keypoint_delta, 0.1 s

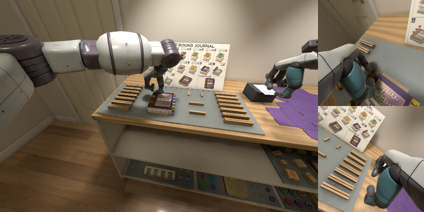R 449 241 400, 0 100 0, 19 0 98, 16, tips 24 33 133, 26 84 136, 9 54 93. L -25 352 586, 6 100 -3, 78 -6 -63, 11, tips 24 -36 134, 26 -80 135, 9 -55 93. Base. Camera 412, 0 61 79, 100 0 0

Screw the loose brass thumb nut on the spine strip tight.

R500500500499499495501499504t500500500i500500500m500500500 L503502496499501519495499489t500500500i499499501m500500500 B500500500
